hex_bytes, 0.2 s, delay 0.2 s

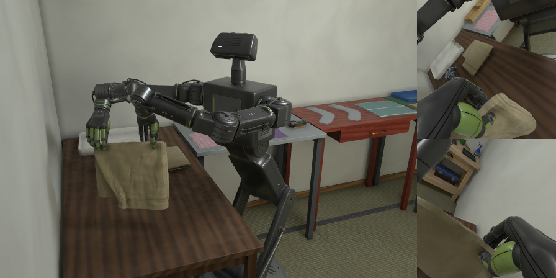R -402 566 1361, 0 98 -17, -1 -17 -98, 4, tips 17 41 122, 21 61 126, 4 59 125, -13 55 122, -28 55 109. L -215 566 1361, 0 99 -16, -1 -16 -99, 5, tips 18 -41 122, 21 -62 125, 4 -60 125, -12 -57 122, -28 -57 110. Base. Camera 899, 0 37 93, 100 1 0

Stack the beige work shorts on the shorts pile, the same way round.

7F380080680F7FA819FFF8008008008067EF7FA800800800800800800800800800800800800800800800FFF800800800800800800800800800800800800800800800800800800
